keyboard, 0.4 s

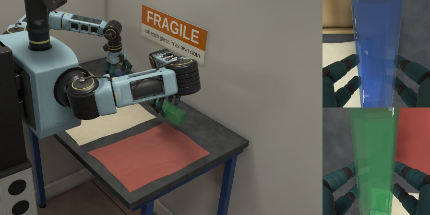R 59 793 1363, 15 98 14, -74 20 -64, 41, tips 19 -27 130, 19 29 131, -19 29 131, -19 -27 130. L -147 793 1627, 11 99 10, 76 -15 64, 40, tips 19 27 130, 19 -29 131, -19 -29 131, -19 27 131. Base. Camera 896, 2 50 87, 100 -5 0

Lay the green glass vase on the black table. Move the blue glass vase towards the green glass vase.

R> a13 f11 s71 e1 x15 L> a12 f8 s84 e1 x15
